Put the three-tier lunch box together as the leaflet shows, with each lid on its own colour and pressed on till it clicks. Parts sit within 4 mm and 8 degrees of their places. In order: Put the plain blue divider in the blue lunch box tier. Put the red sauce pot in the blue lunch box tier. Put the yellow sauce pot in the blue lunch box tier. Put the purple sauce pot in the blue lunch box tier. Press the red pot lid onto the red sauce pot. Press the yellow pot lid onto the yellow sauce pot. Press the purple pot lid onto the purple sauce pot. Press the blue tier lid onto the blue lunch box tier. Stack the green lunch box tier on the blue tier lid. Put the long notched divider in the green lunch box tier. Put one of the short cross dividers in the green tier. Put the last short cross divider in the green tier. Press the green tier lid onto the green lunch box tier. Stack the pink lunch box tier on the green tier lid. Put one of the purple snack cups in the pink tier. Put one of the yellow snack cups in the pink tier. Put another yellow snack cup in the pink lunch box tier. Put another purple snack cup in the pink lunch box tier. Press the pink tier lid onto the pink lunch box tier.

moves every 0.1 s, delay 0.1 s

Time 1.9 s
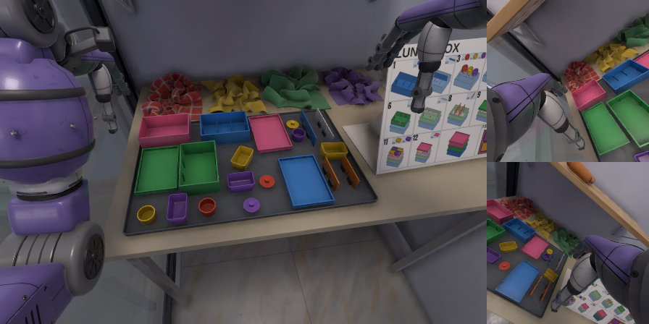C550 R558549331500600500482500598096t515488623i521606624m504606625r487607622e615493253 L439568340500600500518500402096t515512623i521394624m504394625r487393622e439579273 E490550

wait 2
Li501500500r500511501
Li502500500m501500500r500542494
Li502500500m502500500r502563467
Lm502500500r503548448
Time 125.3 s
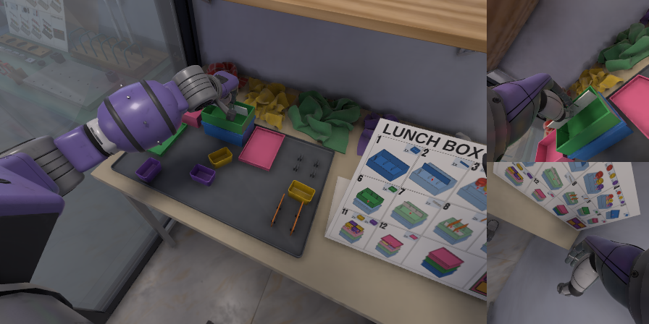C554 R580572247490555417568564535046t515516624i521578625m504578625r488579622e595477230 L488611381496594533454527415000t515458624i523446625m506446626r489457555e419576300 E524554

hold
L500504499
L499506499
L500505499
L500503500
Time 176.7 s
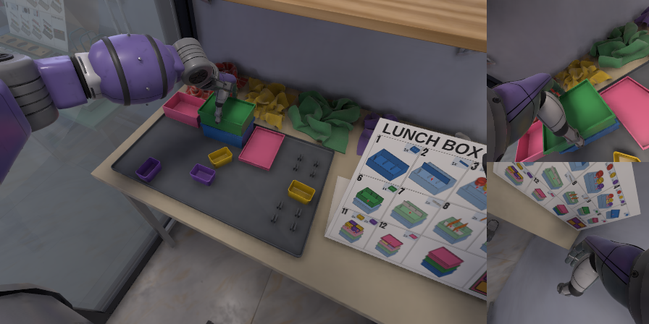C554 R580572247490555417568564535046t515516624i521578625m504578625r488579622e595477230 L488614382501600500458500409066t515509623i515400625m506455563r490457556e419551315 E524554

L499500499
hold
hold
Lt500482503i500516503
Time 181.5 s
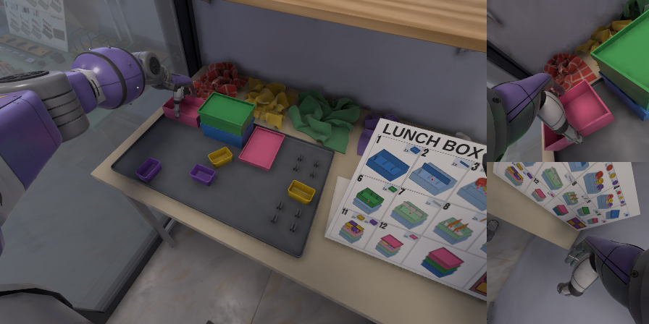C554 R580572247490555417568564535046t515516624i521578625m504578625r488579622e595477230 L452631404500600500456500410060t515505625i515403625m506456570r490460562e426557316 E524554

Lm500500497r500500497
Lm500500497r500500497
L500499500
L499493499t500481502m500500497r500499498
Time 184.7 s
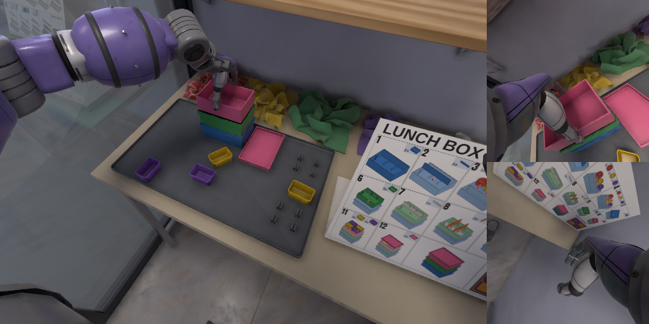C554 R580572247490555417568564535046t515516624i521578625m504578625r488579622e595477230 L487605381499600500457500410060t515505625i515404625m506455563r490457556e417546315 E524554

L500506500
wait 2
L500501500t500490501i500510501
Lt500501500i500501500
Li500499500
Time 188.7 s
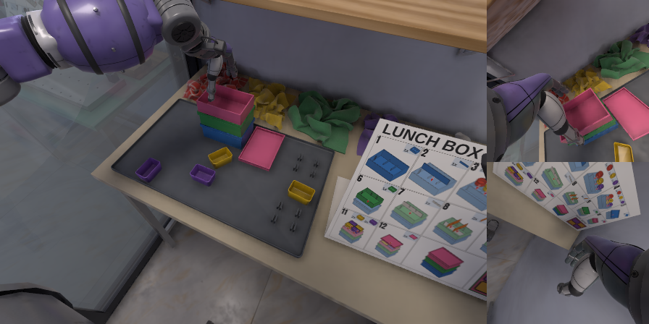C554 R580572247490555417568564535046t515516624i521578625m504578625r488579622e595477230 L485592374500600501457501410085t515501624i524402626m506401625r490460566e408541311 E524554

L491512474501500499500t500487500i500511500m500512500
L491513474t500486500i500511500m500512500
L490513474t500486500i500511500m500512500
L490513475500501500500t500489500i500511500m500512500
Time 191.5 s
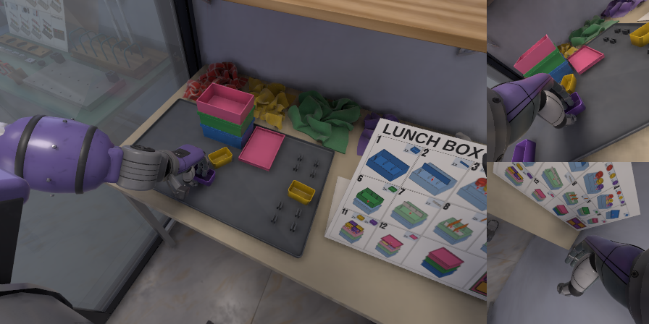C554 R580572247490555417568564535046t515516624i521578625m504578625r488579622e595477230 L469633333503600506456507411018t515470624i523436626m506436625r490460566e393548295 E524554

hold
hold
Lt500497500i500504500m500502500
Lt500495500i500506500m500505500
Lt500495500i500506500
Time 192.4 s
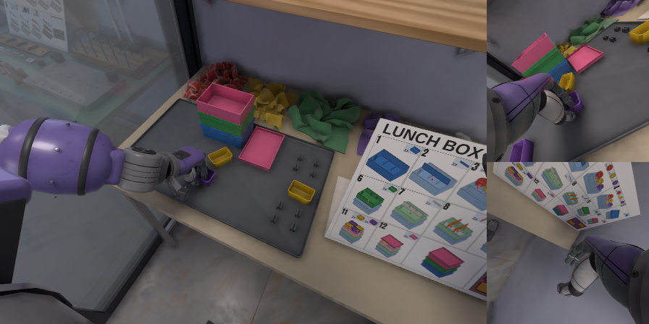C554 R580572247490555417568564535046t515516624i521578625m504578625r488579622e595477230 L469634333503600506456507411002t515462625i524446626m506444625r490460566e393548295 E524554

Lt500498499i500502499m500500499
Lt501492497i499504498m500502498r500500499
Lt501486494i498507497m500505496r500500497
Lt502483493i497509497m499508496
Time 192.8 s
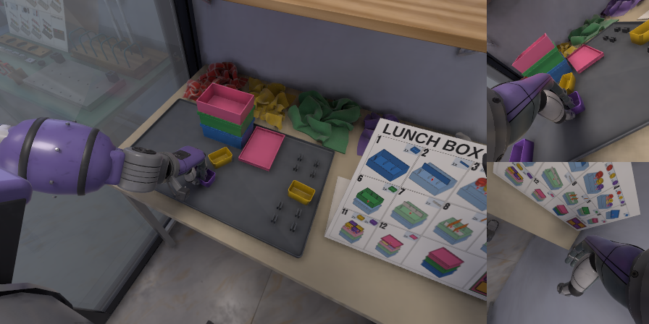C554 R580572247490555417568564535046t515516624i521578625m504578625r488579622e595477230 L469634333503600506456507411000t515461624i524448625m506445625r490460566e393548295 E524554

Lr500500497
Lt502485494r500500497
Li498509496m500507497r500500497
Lr500500497
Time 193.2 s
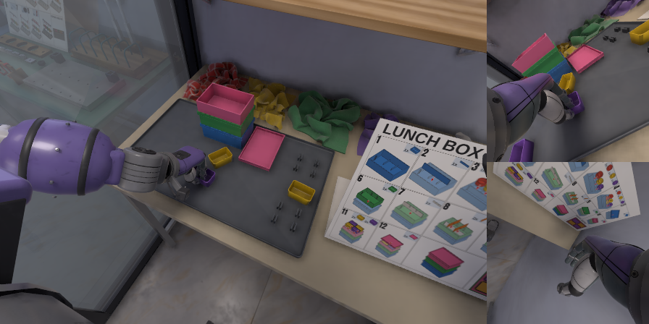C554 R580572247490555417568564535046t515516624i521578625m504578625r488579622e595477230 L469634333503600506455507411000t515460624i523448626m506446624r490460561e393548295 E524554

L500499500
L500490500t502484494r500499497
L500479500
L500472500
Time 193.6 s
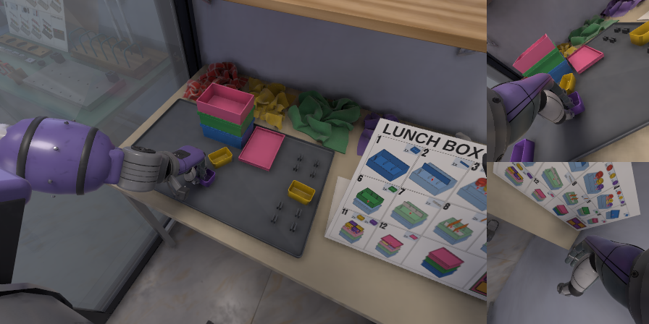C554 R580572247490555417568564535046t515516624i521578625m504578625r488579622e595477230 L469631333503600506456507411000t515460624i523448625m506446625r490459558e392546294 E524554

L500468500r500499499
L500467501
L501468502
L502469508r500499499
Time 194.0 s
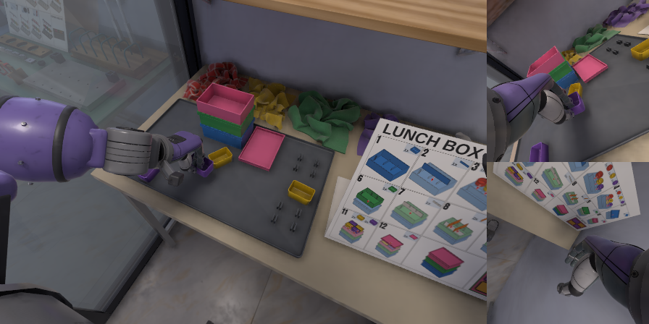C554 R580572247490555417568564535046t515516624i521578625m504578625r488579622e595477230 L469617333503600506456507411000t515460624i523448625m506446625r490458557e389539292 E524554

L503473516500499500500
L505476526500498499500
L507478534501498499500
L509478541502498499500
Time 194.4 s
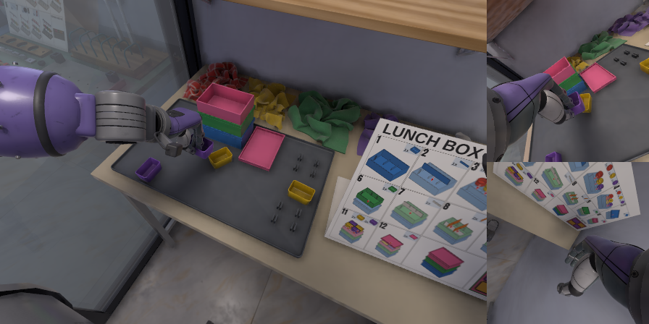C554 R580572247490555417568564535046t515516624i521578625m504578625r488579622e595477230 L471605342504600507457507410000t515460624i523448625m506446625r490457556e390538294 E524554

L510479546502497499500e515502519
L510479549502497499500
L510481550503497499500
L510484549503497499500
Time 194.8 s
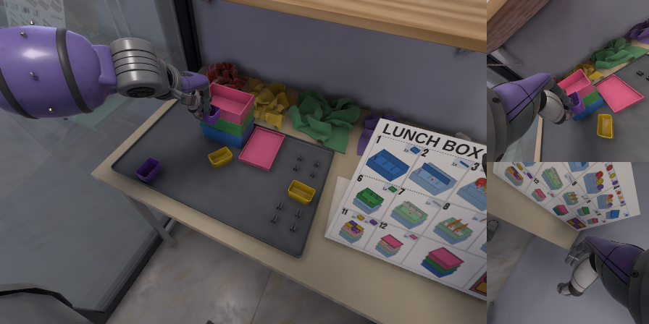C554 R580572247490555417568564535046t515516624i521578625m504578625r488579622e595477230 L475596363505599509461510408000t515460624i523448625m506446625r490457556e398539303 E524554

L510485548502497499500
L509494542502497499500
L507502534
L503510519502499500500e512503508
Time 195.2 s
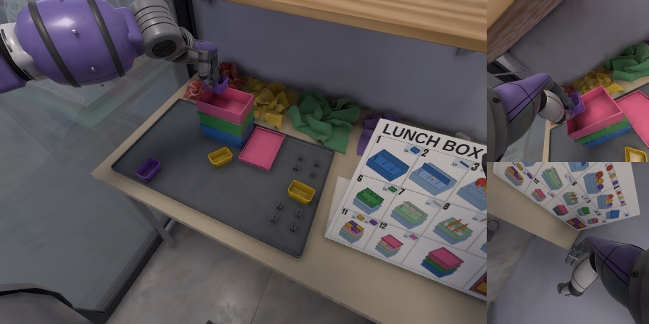C554 R580572247490555417568564535046t515516624i521578625m504578625r488579622e595477230 L480592382506599512465513407000t515460624i523448625m506446625r490457556e408542311 E524554

L501514506
L500510500
L499505499
hold
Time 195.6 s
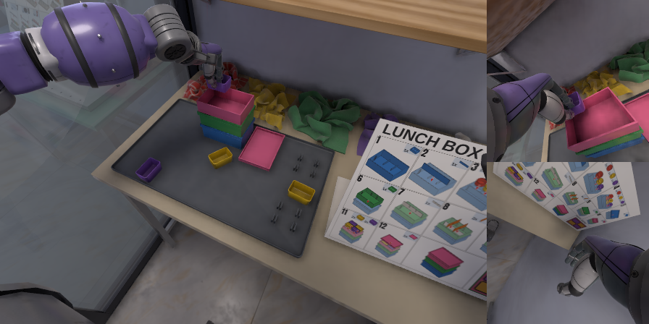C554 R580572247490555417568564535046t515516624i521578625m504578625r488579622e595477230 L480596386505599513465514407000t515460624i523448625m506446625r490457556e409543311 E524554

Lt503484494
hold
L500502499499499500500
L500505498498499500500
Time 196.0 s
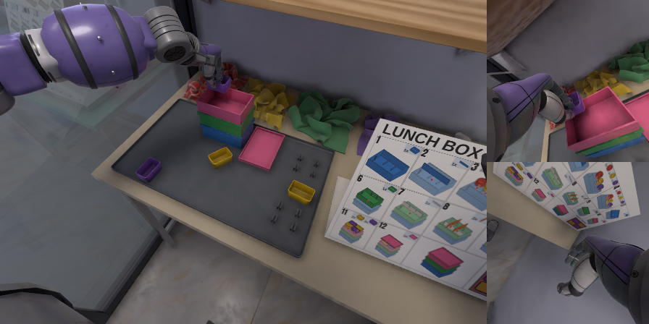C554 R580572247490555417568564535046t515516624i521578625m504578625r488579622e595477230 L480596386505599513466514407000t515460624i523448625m506446625r490457556e409543311 E524554

L500510499
L500515500
L500519500
L500521500
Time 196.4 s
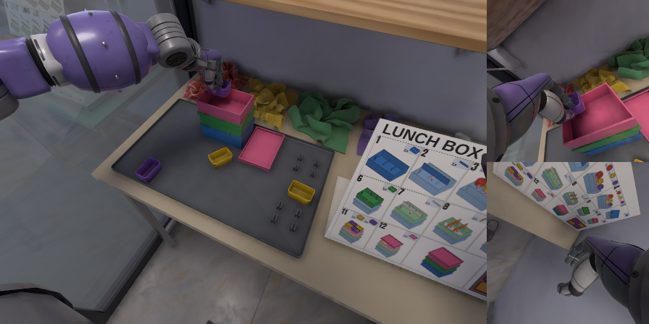C554 R580572247490555417568564535046t515516624i521578625m504578625r488579622e595477230 L480601385505599511466513407000t515460624i523448625m506446625r490457556e410546311 E524554

L500518499
L500514500
L500507500
hold
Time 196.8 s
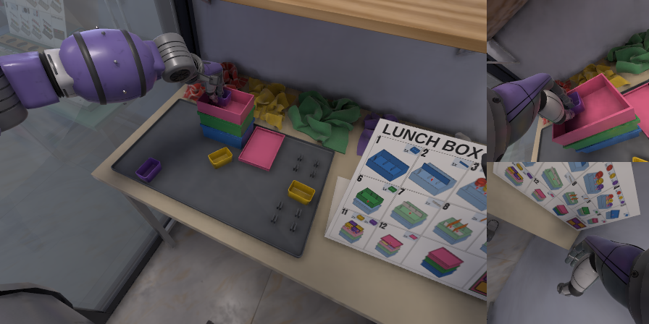C554 R580572247490555417568564535046t515516624i521578625m504578625r488579622e595477230 L480608385505599511466512407000t515460624i523448625m506446625r490457556e411548311 E524554

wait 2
Lt502492497i499504498m500503498
Lt500501500i500501500m500501500
Li500499500m500499500
Lt500501500i500499500m500498500
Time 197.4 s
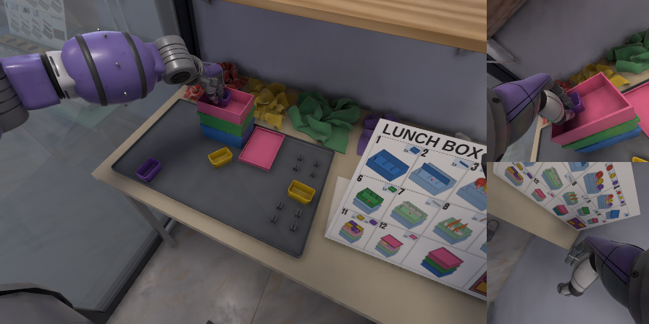C554 R580572247490555417568564535046t515516624i521578625m504578625r488579622e595477230 L480608385505599511466513407000t515462624i524447626m507446625r490457556e411548311 E524554

L500501500t500501500i500498500m500497500
Lt500502500i500497500m500497500
Lt500506500i500492500m500495500r500501504
Lt500504500r500502506
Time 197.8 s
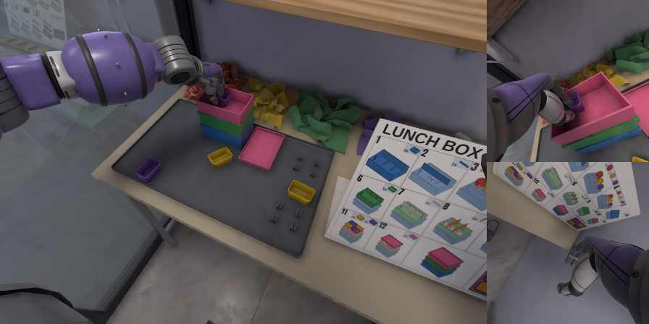C554 R580572247490555417568564535046t515516624i521578625m504578625r488579622e595477230 L480609385505599511466513407006t515464624i523445626m507442625r490457556e411548311 E524554

Lt500503500r500503507
Lr500501505
Lr500500504
hold
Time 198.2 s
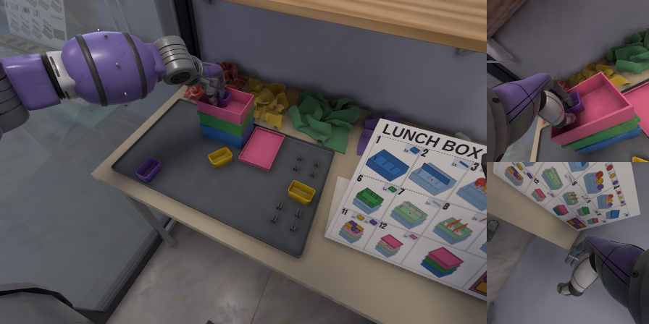C554 R580572247490555417568564535046t515516624i521578625m504578625r488579622e595477230 L480609385505599511466513407014t515468624i524438626m507439625r490460564e411548311 E524554

hold
L500490500
L500479500
L500472500
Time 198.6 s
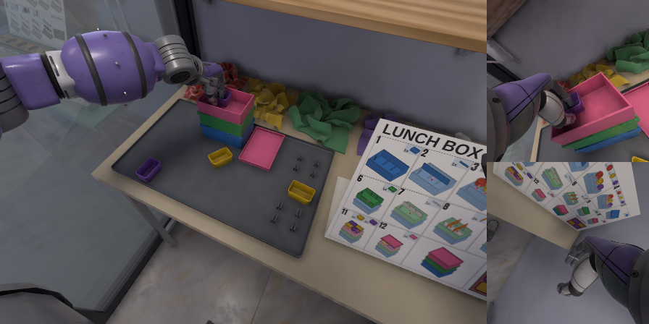C554 R580572247490555417568564535046t515516624i521578625m504578625r488579622e595477230 L480606385505599511466513407014t515468624i524438626m507439625r490460566e410547311 E524554

L501471499
L507477492499501500500
L513486485499502500500e499493501
L518495479e501496502
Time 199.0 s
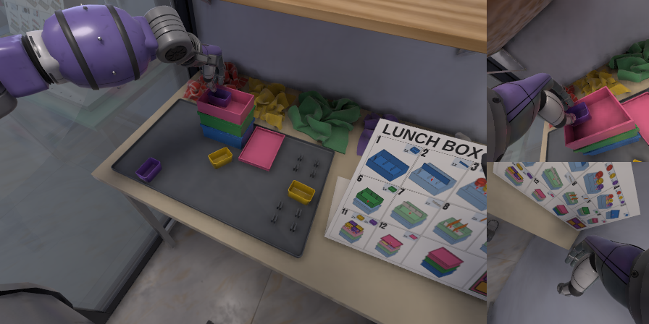C554 R580572247490555417568564535046t515516624i521578625m504578625r488579622e595477230 L482595383506599511465512407014t515468624i524438626m507439625r490460566e409543311 E524554

L521504475499502501500t500502501i500498500m500497501
L526510469499503501500
L530513464499504500500t500502500
L532515463499504500500
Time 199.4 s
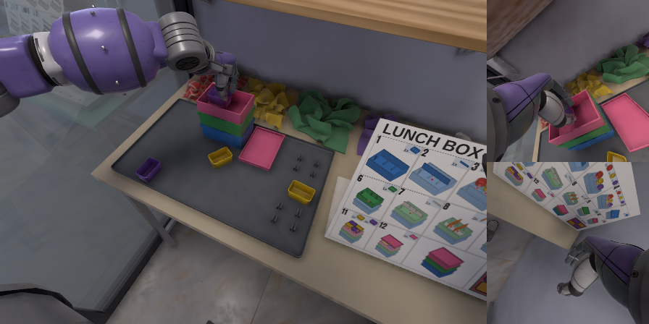C554 R580572247490555417568564535046t515516624i521578625m504578625r488579622e595477230 L493597370505599510462511408018t515470625i524437626m507436626r490460566e412545312 E524554

L531515463499503501500
L532517461499503501500e519513507
L531517463499504501500e521513507
L531518463499504500500e523516506
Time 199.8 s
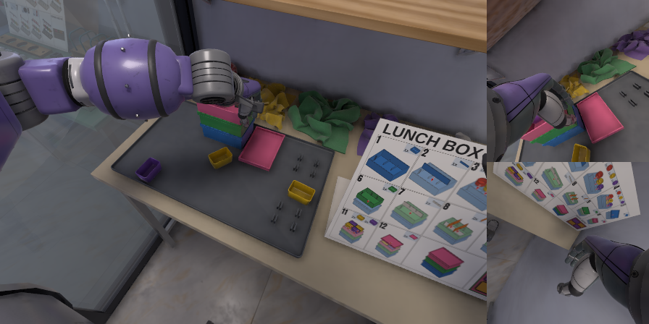C554 R580572247490555417568564535046t515516624i521578625m504578625r488579622e595477230 L506604353505600509457510410019t515470624i524436626m507436626r490460566e420551315 E524554

L532519462499503500500
L531519464499503501500
L530520464499504501500
L529521465499504501500
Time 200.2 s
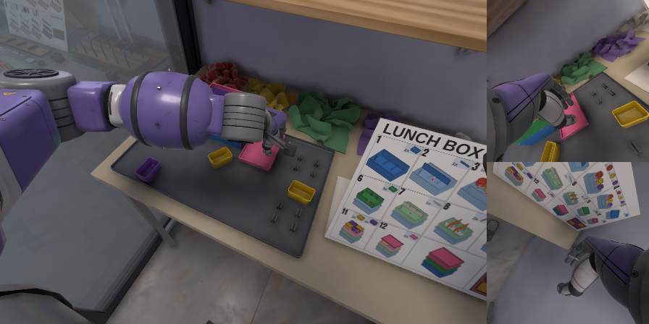C554 R580572247490555417568564535046t515516624i521578625m504578625r488579622e595477230 L520612336504600507452508412019t515470624i524436626m507436626r490460566e432561316 E524554

L527520468499503500500e529518498
L524521471499502500500e527516497
L520520477500502500500
L515521482500502500500
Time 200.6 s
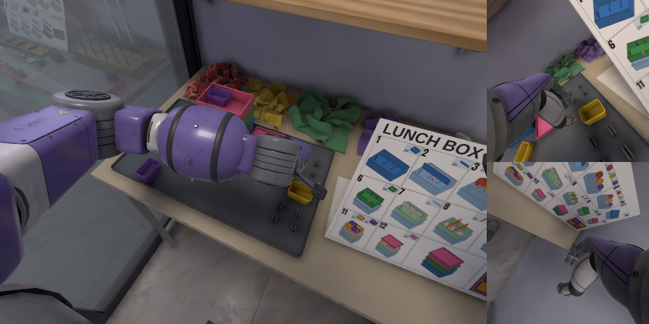C554 R580572247490555417568564535046t515516624i521578625m504578625r488579622e595477230 L531621323504600506449507414019t515470624i524436626m507436626r490460566e443569314 E524554

L509517490
L504511494
L501504498
hold
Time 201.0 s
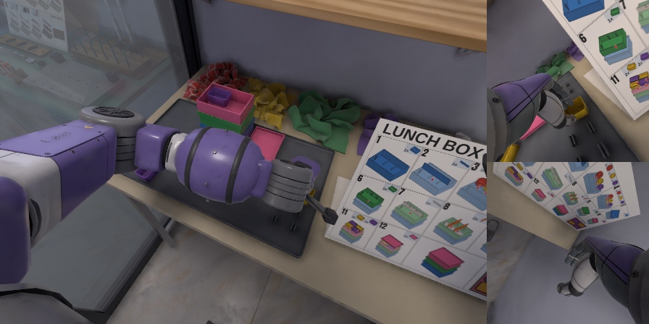C554 R580572247490555417568564535046t515516624i521578625m504578625r488579622e595477230 L535627318504600506448507415019t515470624i524436626m507436626r490460566e446572313 E524554

hold
L500504500500501501500
L500508500
L500511500499501500500
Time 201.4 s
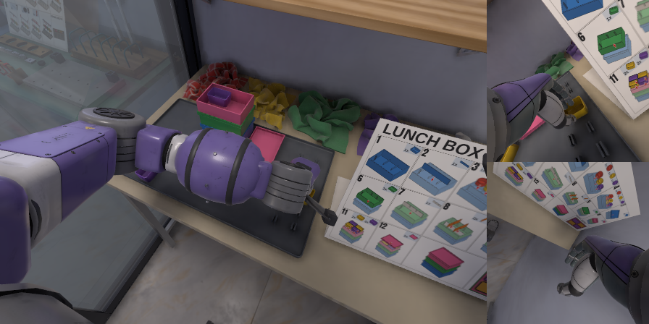C554 R580572247490555417568564535046t515516624i521578625m504578625r488579622e595477230 L535629318503600506447506416019t515470624i524436626m507436626r490460566e446572312 E524554

L500511500
L499510501
L500508500
L500505500
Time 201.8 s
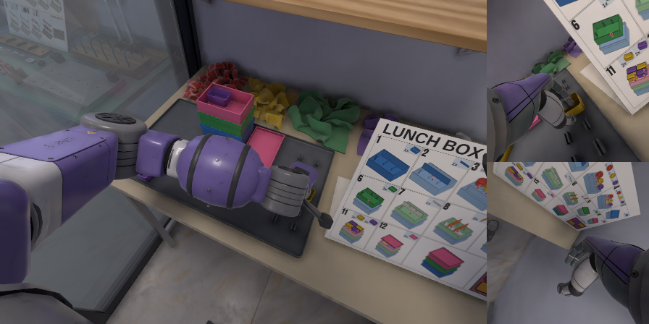C554 R580572247490555417568564535046t515516624i521578625m504578625r488579622e595477230 L534633319503600505446506416019t515470624i524436626m507436626r490460566e446574311 E524554

hold
hold
Lt500497500i500504500m500504500
Lt500494500i500506500m500506500
